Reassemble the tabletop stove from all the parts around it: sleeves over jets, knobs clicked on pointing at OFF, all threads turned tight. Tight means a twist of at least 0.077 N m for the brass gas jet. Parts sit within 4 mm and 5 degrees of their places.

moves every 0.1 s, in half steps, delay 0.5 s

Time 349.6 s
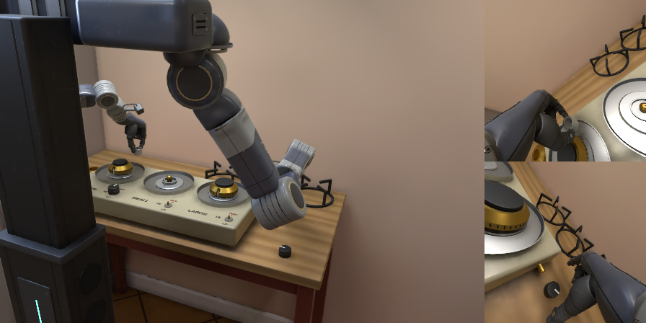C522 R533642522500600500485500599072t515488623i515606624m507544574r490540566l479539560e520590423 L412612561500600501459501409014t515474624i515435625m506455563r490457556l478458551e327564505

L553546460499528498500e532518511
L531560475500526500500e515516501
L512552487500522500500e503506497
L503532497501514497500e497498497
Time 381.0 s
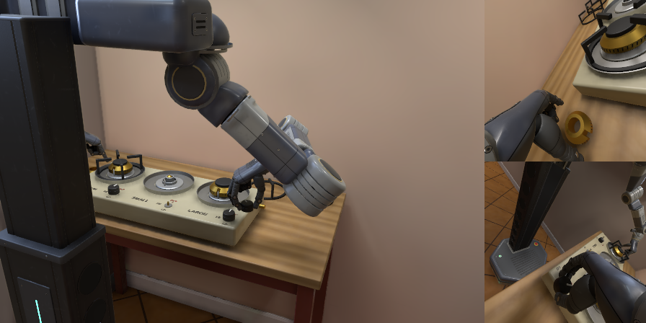C522 R502623483501600501400501497029t515524624i524567625m507568625r490542556l478541551e535574411 L355641594500600500413500451071t515513623i515397625m506456574r490460566l478461559e334566512

R398498535501536502500
R400500534500538500500
R407504532500538500500
R420510526503536501500
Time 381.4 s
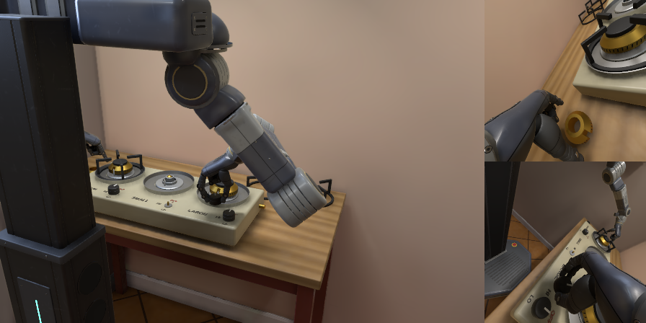C522 R480623491501600500403501524028t515524624i524567625m506568625r490543556l478542551e528583415 L355641594500600500413500451071t515513623i515397625m506456574r490460566l478461559e334566512

R444518517503532501500
R469520510502526499500
R488512502500514500500t500513497i499494499m500493498
Rt500511498i499496499m500494498
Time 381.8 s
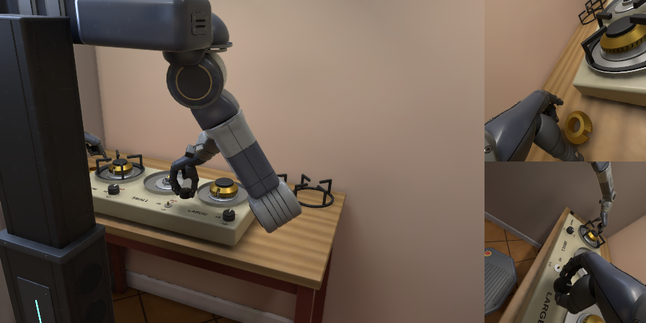C522 R457623499501600500413501550028t515524624i524567625m506568625r490543556l478542551e518592423 L355641594500600500413500451071t515513623i515397624m506456574r490460566l478461559e334566512

Ri499495499
hold
hold
hold
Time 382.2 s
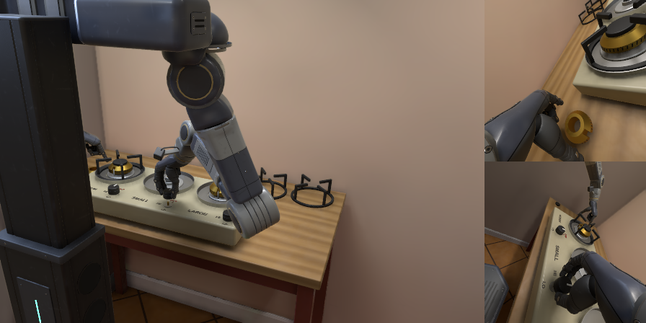C522 R447626503501600500425501566028t515524624i524567625m506568625r490543556l478542551e507597425 L355641594500600500413500452071t515513623i515397624m506456574r490460566l478461559e334566512

R503500497
hold
R503500497
hold
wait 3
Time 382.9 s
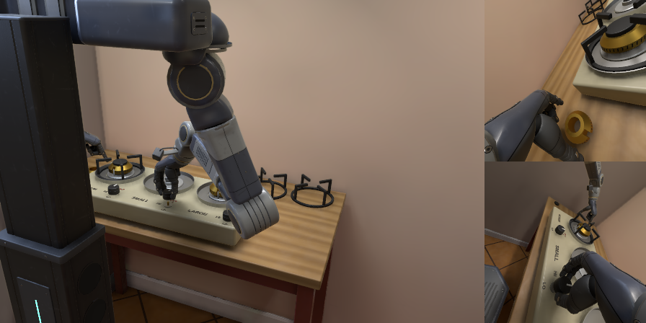C522 R446627503501600500426501567029t515523624i523567625m506568625r490543556l478542551e507597425 L355641594500600500413500451071t515513623i515396624m506456574r490460566l478461559e334566512

hold
R501500497
R499506496
R497510497
R499510498500502500500
R499510496
R499510496
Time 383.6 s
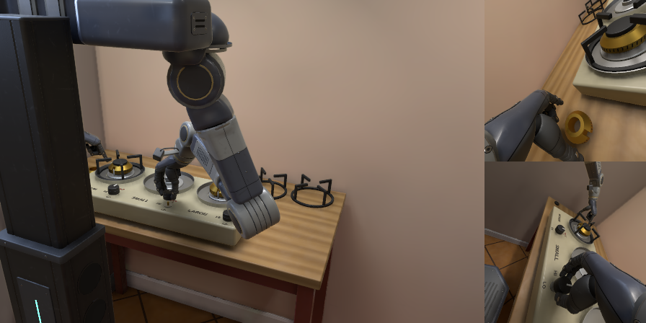C522 R447627503501600500426501567029t515523624i523567625m506568625r490543556l478542551e507597425 L355641594500600500413500451071t515513623i515396624m506456574r490460566l478461559e334566512

R499510498
R501510497t499511497m501494498
R501512497
R501512497
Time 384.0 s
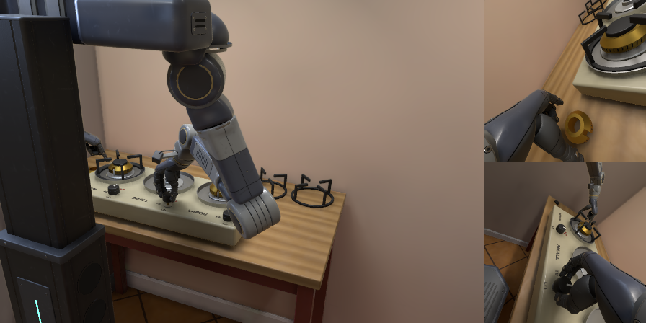C522 R446629503501600500427501568029t515523624i523567625m506568625r490543556l478542551e507597425 L355641594500600500413500451071t515513623i515396624m506456574r490460566l478461559e334566512

R501510497
R501506497
Rt501512498
Rt502514497m499493498
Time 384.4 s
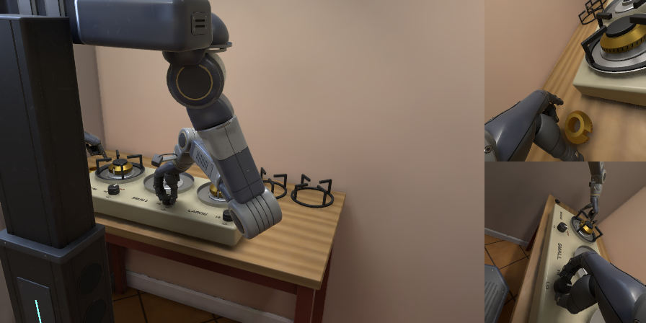C522 R446631503501600500427501568029t514523624i523567625m506568625r490543556l478542551e508597424 L355641594500600500413500451071t515513623i515396624m506456574r490460566l478461559e334566512

Rt502516497i499494499m499492498
Rt502517496i499494498m499491497
R503502497
Rt501514497m500493498
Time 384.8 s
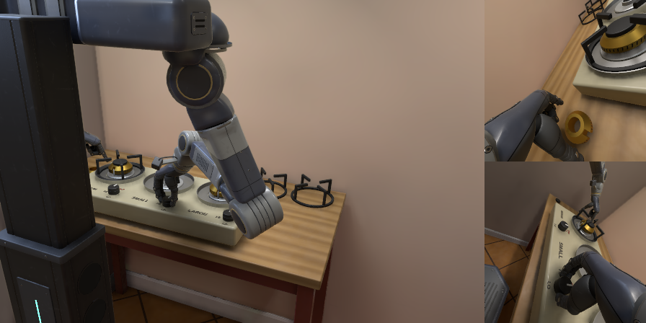C522 R446633503501600500427500568029t514523624i523566625m507568625r490543556l478542551e509597424 L355641594500600500413500451071t515513623i515396624m506456574r490460566l478461559e334566512

Rt500506499i500498500m500497499
Rt500499500i500500501m500501500
Rt500498500i500502500m500502500
Rt500497500i500503500m500503500
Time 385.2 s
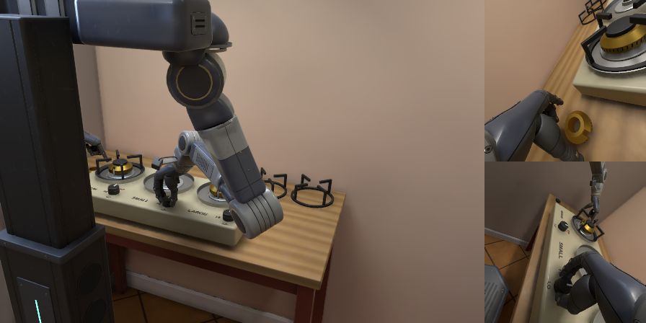C522 R446633503501600500427500568028t514523624i523566625m506567625r490543556l478542551e509597424 L355641594500600500413500451071t515513623i515396624m506456574r490460566l478461559e334566512

Rt500496500i500504500m500504500
Rt500494500i500508500m500507500r500498503l500499503
Rt501497500r500497504
Rr500498506l501498506
Rl500499503
Rl500500503
R499488498r500500502l500500502e489506500
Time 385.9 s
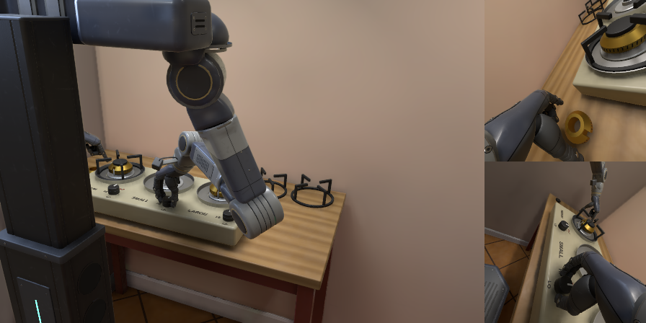C522 R446633503501600500427501568035t514520624i523570625m506571625r490543556l478542551e509596424 L355641594500600500413500451071t515513623i515396624m506456574r490460566l478461559e334566512

R499474498r500500502e485508499
R499468498r500500502e484508502
R499470498r500500502l501500501
R501480497r500500502
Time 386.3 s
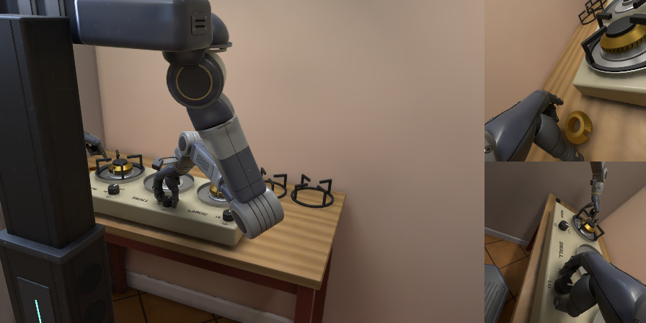C522 R446633503501600500427501568045t515517624i523576625m506577625r490540562l478540556e509596424 L355641594500600500413500452071t515513623i515396624m506456574r490460566l478461559e334566512

hold
R501498497l500499501
hold
hold
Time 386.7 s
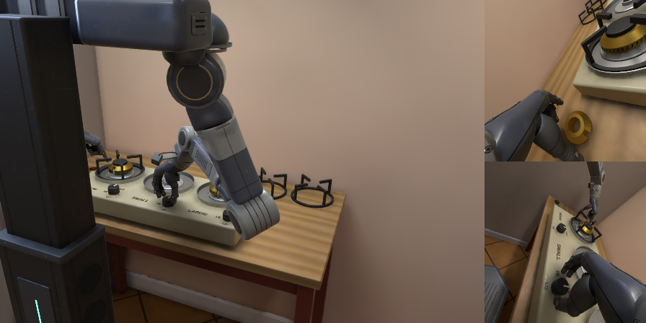C522 R446629503501600500427501568045t515517624i523577625m506577625r490540564l478540558e507598424 L355641594500600500413500452071t515513623i515396624m506456574r490460566l478461559e334566512

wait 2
R499500498
R494498507
R489500515
R486500518
R486502518e452514508
R486502518502502499500e453512505
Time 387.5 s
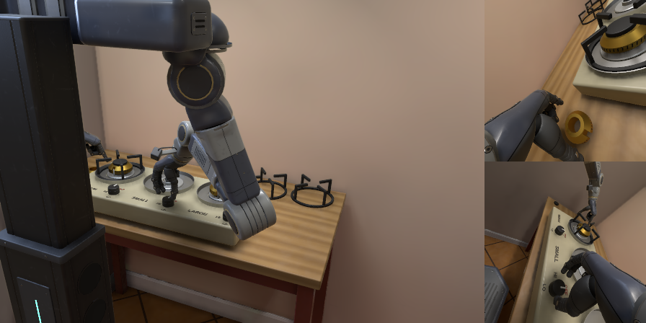C522 R445626503501600500427501568045t515517624i523577625m506577625r490540566l478539560e505598425 L355641594500600500413500451071t515513623i515396624m506456574r490460566l478461559e334566512

R489502515e459510505
R494502507e477506502
Re492502501
hold
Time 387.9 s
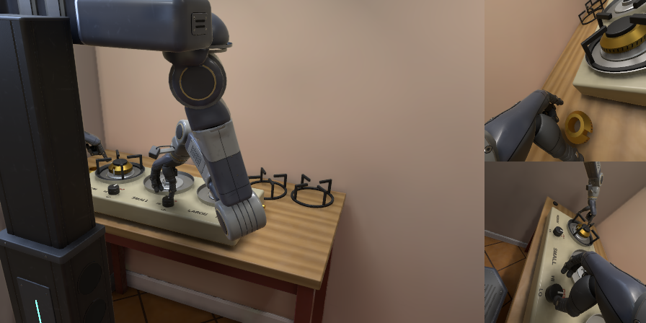C522 R443626506501600500427501568045t515517624i523577625m506577625r490540566l478539560e499600427 L355641594500600500413500451071t515513623i515396624m506456574r490460566l478461559e334566512

hold
hold
hold
hold
